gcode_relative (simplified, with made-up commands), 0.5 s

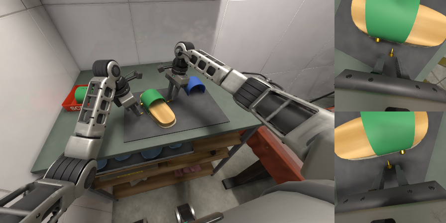R 560 -170 41, -6 24 -97, 96 29 1, 30. L 504 11 42, 6 -23 -97, -96 -29 1, 30. Camera 116 -22 428, 65 -19 -73, -27 -96 0

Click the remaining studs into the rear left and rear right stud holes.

T1 G91 G1 X-0.8 Y-1.2 Z0.0 A-0.1 B0.3 C0.0 S29.9
T2 G91 G1 X-3.0 Y0.3 Z0.6 A-0.1 B-0.2 C-0.1 S30.0
